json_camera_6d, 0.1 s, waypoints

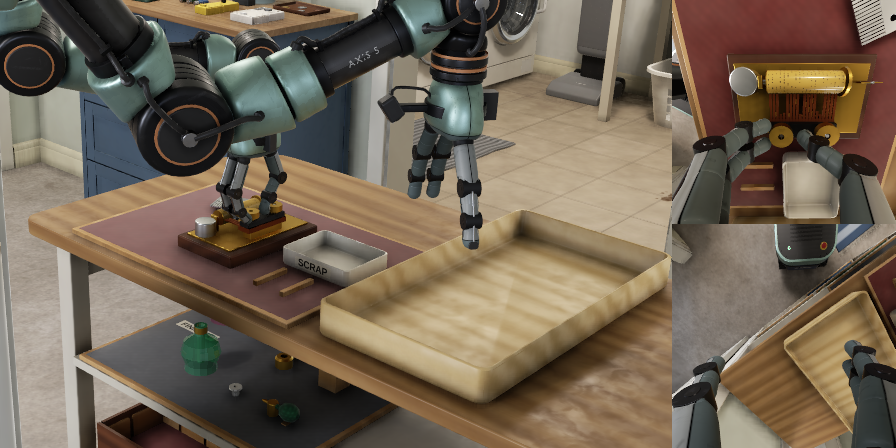R 121 -17 1230, -4 93 38, -26 -37 89, 126, tips 0 -75 146, 12 74 147, -12 74 147. L -126 -24 1698, -5 93 37, 70 -23 67, 28, tips 0 23 146, 12 -22 147, -12 -22 147. Base. Camera 693, 4 -93 -37
{"right": {"position": [0.121, -0.017, 1.230], "rotation": [-0.964, 0.059, -0.259, -0.262, -0.373, 0.890], "gripper": 0.126, "thumb": [0.000, -0.075, 0.146], "index": [0.012, 0.074, 0.147], "middle": [-0.012, 0.074, 0.147]}, "left": {"position": [-0.126, -0.024, 1.698], "rotation": [-0.708, -0.295, 0.642, 0.705, -0.234, 0.669], "gripper": 0.028, "thumb": [0.000, 0.023, 0.146], "index": [0.012, -0.022, 0.147], "middle": [-0.012, -0.022, 0.147]}, "base": [0.000, 0.000, 0.000]}

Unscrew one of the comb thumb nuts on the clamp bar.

{"right": {"position": [0.121, -0.017, 1.230], "rotation": [-0.963, 0.064, -0.262, -0.267, -0.370, 0.890], "gripper": 0.126, "thumb": [0.000, -0.075, 0.146], "index": [0.012, 0.074, 0.147], "middle": [-0.012, 0.074, 0.147]}, "left": {"position": [-0.126, -0.023, 1.697], "rotation": [-0.475, -0.348, 0.808, 0.879, -0.142, 0.456], "gripper": 0.028, "thumb": [0.000, 0.023, 0.146], "index": [0.012, -0.022, 0.147], "middle": [-0.012, -0.022, 0.147]}, "base": [-0.001, 0.001, 0.000]}
